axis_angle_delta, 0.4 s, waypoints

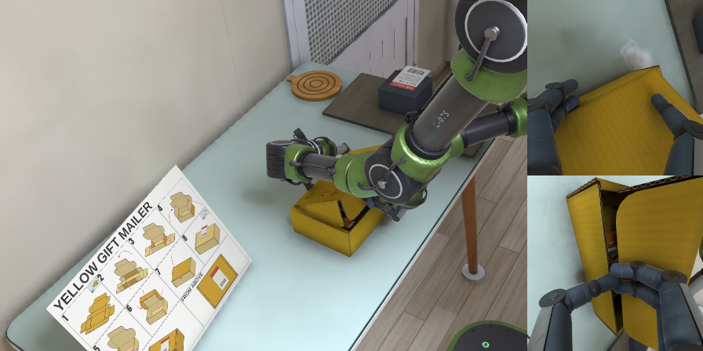R 409 20 96, 72 -3 -69, 69 -3 72, 0, tips 0 -5 128, 12 4 131, -12 3 130. L 565 -36 97, 18 -51 -84, -51 -78 36, 95, tips 0 56 145, 12 -55 146, -12 -56 146. Base. Camera -109 933 1114, 51 -56 -65, -81 -57 -14

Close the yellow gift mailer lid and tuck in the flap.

right position: 0.5 0.1 -0.8; rotation: 0.00 0.06 -1.00 1.0; thumb: 0.0 0.1 0.0; index: 0.0 -0.1 0.0; middle: 0.0 -0.1 -0.1
left position: 0.1 0.0 -0.4; rotation: -0.16 0.51 0.84 0.1; gripper: 9.5; thumb: 0.0 0.0 0.0; index: 0.0 0.0 0.0; middle: 0.0 0.0 0.1
base: 0.0 0.0 0.0
